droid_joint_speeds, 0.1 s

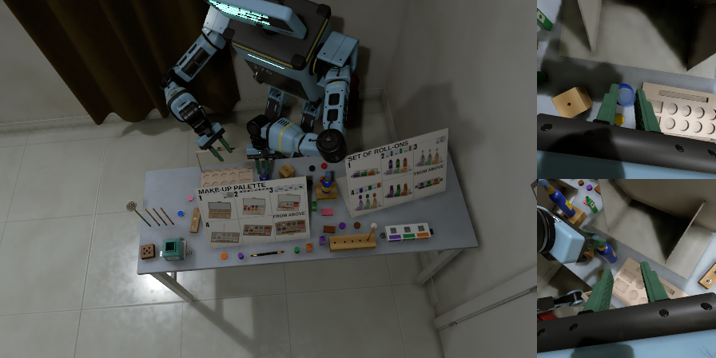R joints 78 26 -53 105 -104 74 -16, 494 0 237, 11 67 -74, 98 -17 -1, 40. L joints 107 29 -103 121 -124 95 126, 445 138 143, 39 24 -89, 52 -85 0, 24. Torso joints 449. Base. Camera 1063 657 1605, -36 -29 -89, -51 86 -7

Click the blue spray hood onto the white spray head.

[0.00, -0.01, 0.00, -0.02, 0.00, 0.00, -0.01, 0.64, -0.07, -0.01, -0.04, -0.05, -0.08, -0.05, 0.00, 1.00, 0.000, 0.000, 0.000, 0.00]
